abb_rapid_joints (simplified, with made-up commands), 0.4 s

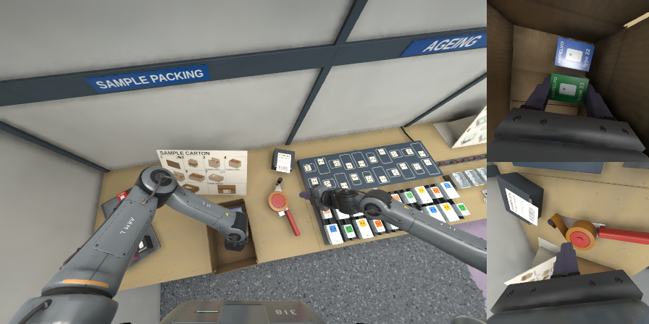R joints 37 75 -79 116 -28 -13 -6, 372 -276 983, 30 41 -86, -82 -34 -45, 0. L joints 61 4 -128 103 -57 -52 21, 243 27 874, 27 -2 -96, 21 -97 8, 63. Torso joints 623. Base. Head 0 67. Camera 218 0 1732, 39 0 -92, 0 -100 0
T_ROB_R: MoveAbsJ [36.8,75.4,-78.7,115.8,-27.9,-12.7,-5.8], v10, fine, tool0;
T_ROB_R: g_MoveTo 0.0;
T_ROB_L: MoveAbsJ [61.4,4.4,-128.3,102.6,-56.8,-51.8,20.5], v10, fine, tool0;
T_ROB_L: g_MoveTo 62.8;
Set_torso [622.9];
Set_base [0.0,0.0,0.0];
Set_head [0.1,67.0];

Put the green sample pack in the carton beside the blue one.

T_ROB_R: MoveAbsJ [36.7,75.3,-78.7,115.7,-27.8,-12.7,-5.9], v10, fine, tool0;
T_ROB_L: MoveAbsJ [59.4,5.5,-128.3,100.5,-53.1,-52.7,15.8], v40, fine, tool0;
T_ROB_L: g_MoveTo 77.8;
Set_torso [623.7];
Set_base [-0.1,-0.1,0.0];
